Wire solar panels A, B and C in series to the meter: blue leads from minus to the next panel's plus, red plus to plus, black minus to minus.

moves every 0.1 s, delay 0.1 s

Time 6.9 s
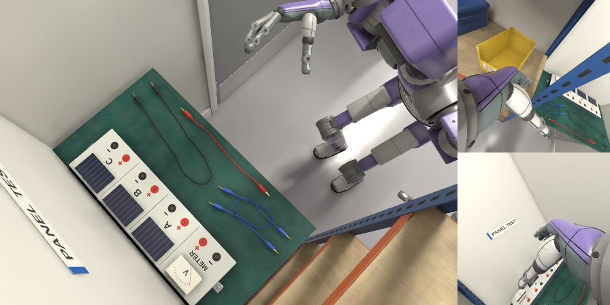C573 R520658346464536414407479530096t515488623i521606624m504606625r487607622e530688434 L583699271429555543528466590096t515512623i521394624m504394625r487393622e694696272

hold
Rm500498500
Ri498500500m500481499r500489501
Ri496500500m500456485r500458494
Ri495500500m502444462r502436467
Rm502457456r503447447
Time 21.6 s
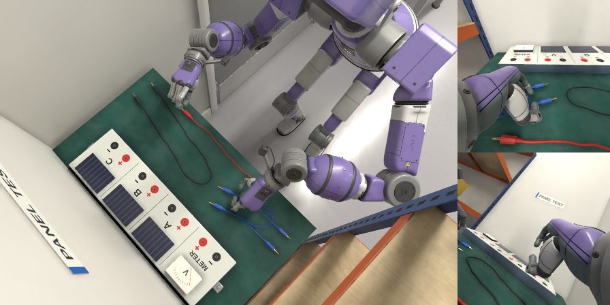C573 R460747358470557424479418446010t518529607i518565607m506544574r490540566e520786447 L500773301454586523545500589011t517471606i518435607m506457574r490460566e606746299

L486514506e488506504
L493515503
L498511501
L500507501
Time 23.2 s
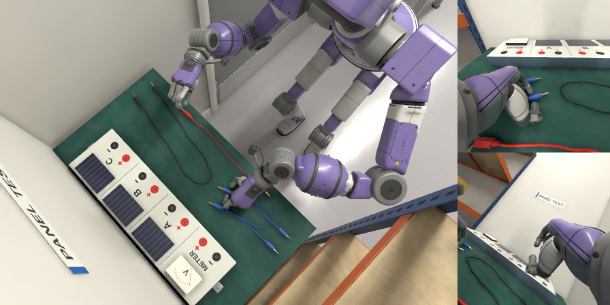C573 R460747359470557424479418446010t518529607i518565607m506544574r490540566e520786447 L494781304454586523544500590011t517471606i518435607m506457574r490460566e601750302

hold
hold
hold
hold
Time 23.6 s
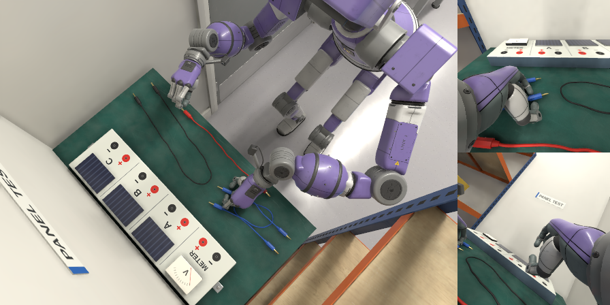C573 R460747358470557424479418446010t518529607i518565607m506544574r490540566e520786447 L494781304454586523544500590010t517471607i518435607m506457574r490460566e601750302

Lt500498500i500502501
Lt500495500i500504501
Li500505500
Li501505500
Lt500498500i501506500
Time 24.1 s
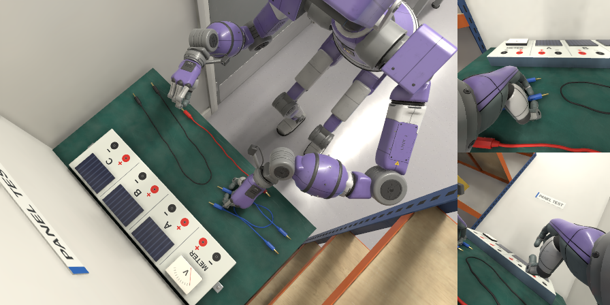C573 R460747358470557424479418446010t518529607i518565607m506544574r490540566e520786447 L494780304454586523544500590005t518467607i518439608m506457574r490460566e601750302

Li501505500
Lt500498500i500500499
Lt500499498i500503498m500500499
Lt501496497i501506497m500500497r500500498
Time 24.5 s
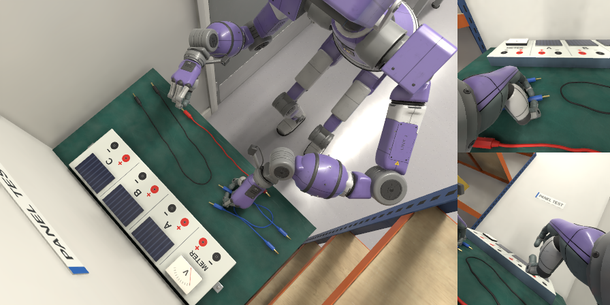C573 R460747358470557424479418446010t518529607i518565607m506544574r490540566e520786447 L494780304454586523544500590002t518466607i519441608m506457574r490460566e601750302

Lt500495497i501508497r500500497
Lt500497498i501505498m500500497
Lt500497499i500504499m500500497r500500497
Lm500500497r500500497
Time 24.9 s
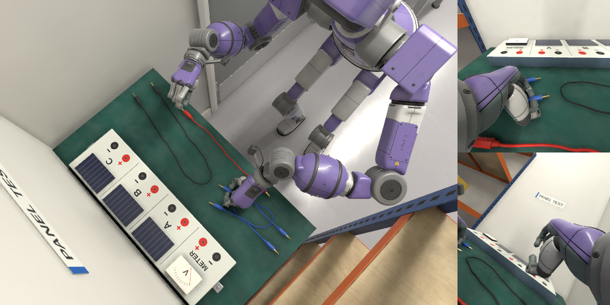C573 R460747358470557424479418446010t518529607i518565607m506544574r490540566e520786447 L494781304454586523544500590001t518466606i519444607m506457571r490460563e601750302

Lm500500497
Li501504498m500500497r500500497
hold
hold
Lm500499498r500499499
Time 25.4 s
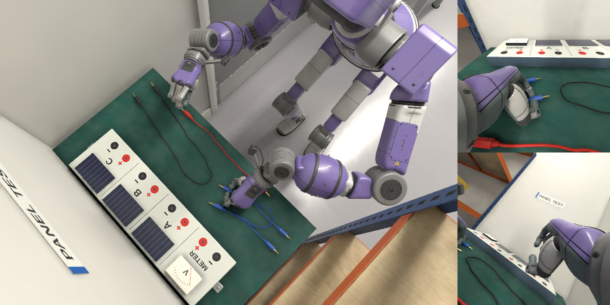C573 R460747358470557424479418446010t518529607i518565607m506544574r490540566e520786447 L494781304454586523544500590001t518466606i519444608m506457567r490460559e601750302

hold
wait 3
L500499500t501494497i501507497m500500501r500499500
L500497500t501490495i502510494
L500494500t501488494i502512493m500500499r500499499
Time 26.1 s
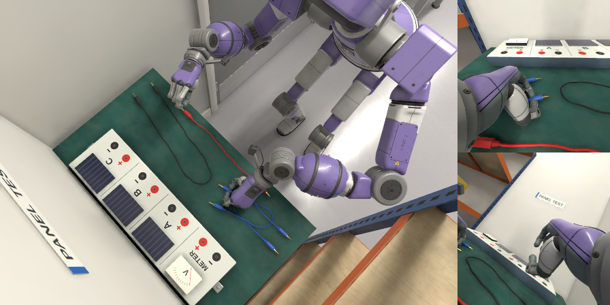C573 R460747358470557424479418446010t518529607i518565607m506544574r490540566e520786447 L494780304454586523544500590001t518466606i519444608m506456565r490458558e601750302

L500491500r500499498
L500486500t501487493m500500498
L500482500
L500480500t502487493m500499499
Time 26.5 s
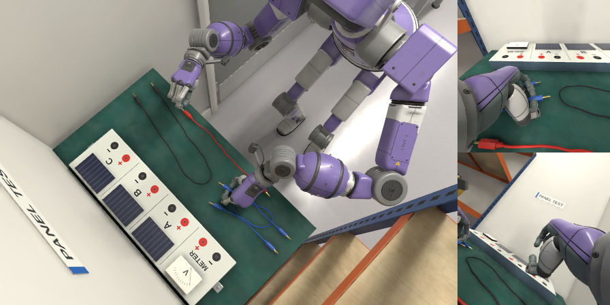C573 R460747358470557424479418446010t518529607i518565607m506544574r490540566e520786447 L494775304454586523544500590001t517466606i521444608m506456564r490457556e601749301

L500480500
L500483500
L500487500
L500492500t502485491i500514491
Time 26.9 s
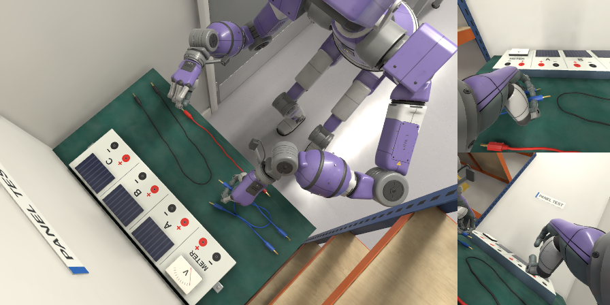C573 R460747358470557424479418446010t518529607i518565607m506544574r490540566e520786447 L494768304454586523544500590001t518466606i521444608m506455563r490457556e600746300

L500495500t503482489i501516489
Lt504480487i502518487
Lt504478486i504520486
Lt503477485i505522484
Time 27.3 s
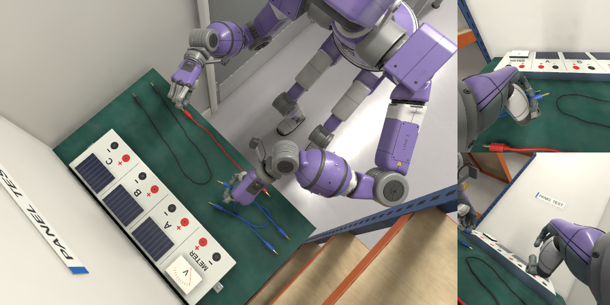C573 R460747358470557424479418446010t518529607i518565607m506544574r490540566e520786447 L494766304454586523544500590000t519465606i519444608m506455563r490457556e599745300

Lt503476484i506523483
Lt503476483
hold
hold
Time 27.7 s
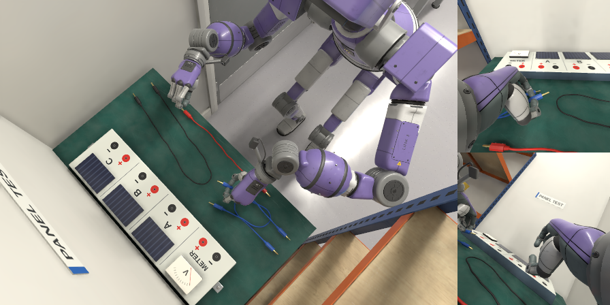C573 R460747358470557424479418446010t518529607i518565607m506544574r490540566e520786447 L494766304454586523544500590000t519465606i519445608m506455563r490457556e599745300

hold
hold
hold
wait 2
L496498503497502500500
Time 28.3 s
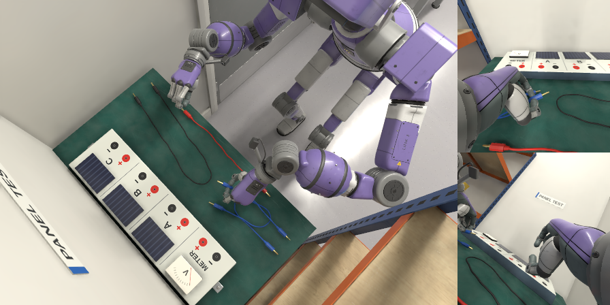C573 R460747358470557424479418446010t518529607i518565607m506544574r490540566e520786447 L494766304454586523544500590000t519465606i519445608m506455563r490457556e599745300

L492496506493505499500e492494499
L488494509490507499500
L486493511488508498500
L483492514486510497500
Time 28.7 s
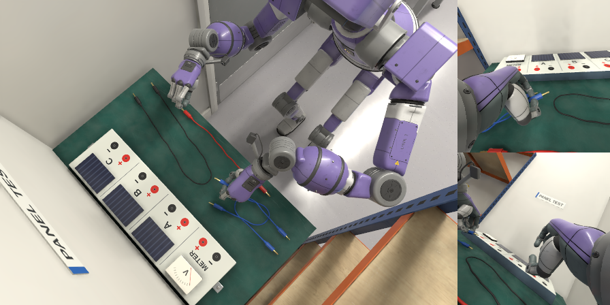C573 R460747358470557424479418446010t518529607i518565607m506544574r490540566e520786447 L491764306456588518550507587000t519465606i519445608m506455563r490457556e596743300

L482492515485511497500
L482492515485510498500
L483492514485510498500
L483492515485511498500t501478485i505521483m500500499e482488503
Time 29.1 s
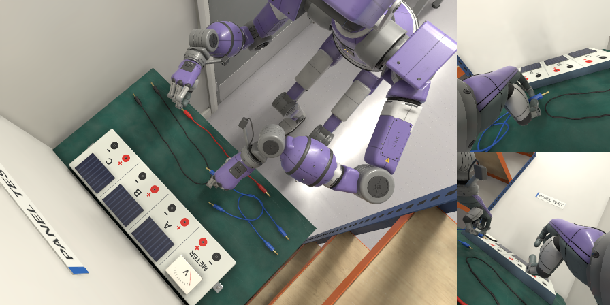C573 R460747358470557424479418446010t518529607i518565607m506544574r490540566e520786447 L484761312461592504562523575000t519465606i519445608m506455563r490457556e587740301

L483492515485511498500t501481488i504518486r500499499
L482491515485511497500t500486492i503515490m500500498r500499498
L482492515485511497500t500489494i502512492
L482492515485511498500i502512492
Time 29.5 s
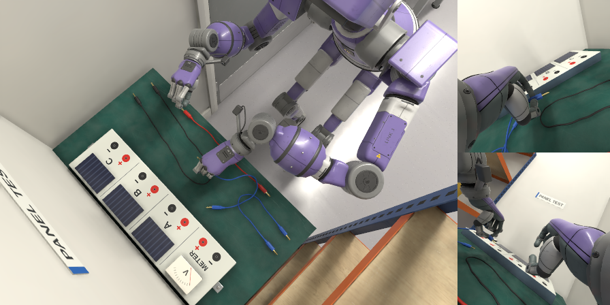C573 R460747358470557424479418446010t518529607i518565607m506544574r490540566e520786447 L476758318464593489575536556000t518465606i519445609m506455562r490456555e579735303

L483493515485510498500m500500501r500500501
L484493515485510498500
L483493515485511497500e484486507
L483492514485511497500e485485507
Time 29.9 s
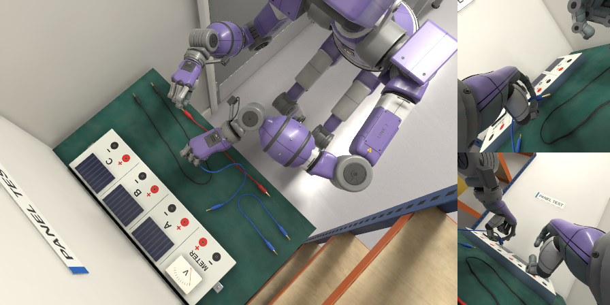C573 R460747358470557424479418446010t518529607i518565607m506544574r490540566e520786447 L469754324464589473583544534001t517465607i521445608m506455562r490456555e572731307

L483493513485511498500e486487507
L482494509485511498500t502488493
L482495504485510498500
L481496498485510498500
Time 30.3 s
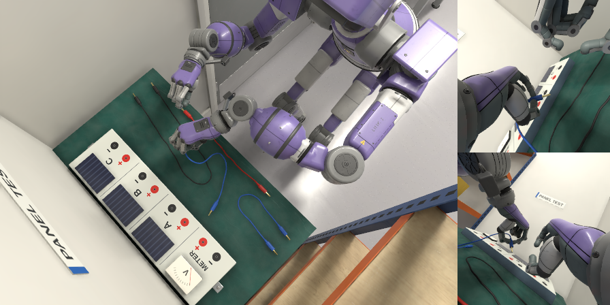C573 R460747358470557424479418446010t518529607i518565607m506544574r490540566e520786447 L461751329462583459589545509001t517465607i521445608m506455562r490456556e565725310

L480498494485511497500
L480498491485511497500t503486492i501513491r500501500
L480498492485511498500
L480498492485511498500t503484490i502515490
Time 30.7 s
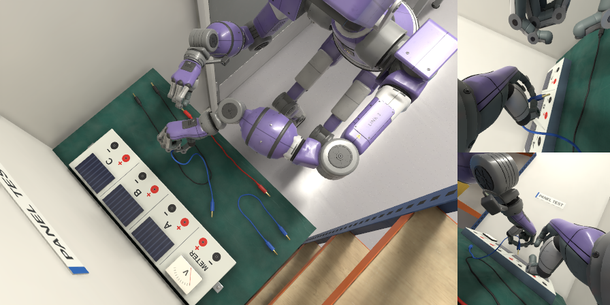C573 R460747358470557424479418446010t518529607i518565607m506544574r490540566e520786447 L452750326458573447590541485001t517465607i520445608m506455562r490456556e561721312

L480499491485511498500t503481489i504516489
L480498491485511498500t502479487i504518486
L480498491485511497500t503477485i505520484e491487509
L480498491485511497500t503475483i506522482e489486511
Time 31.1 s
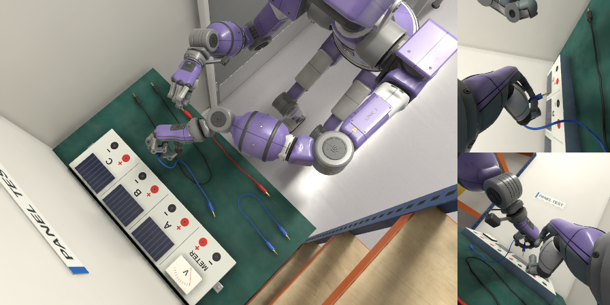C573 R460747358470557424479418446010t518529607i518565607m506544574r490540566e520786447 L443748322450562439587532462000t519465606i519445608m506455562r490457556e558718316

L480499491485511498500
L482501490485510498500
L483504489485510497500
L485507488486511497500t502477485i505521484e490501514
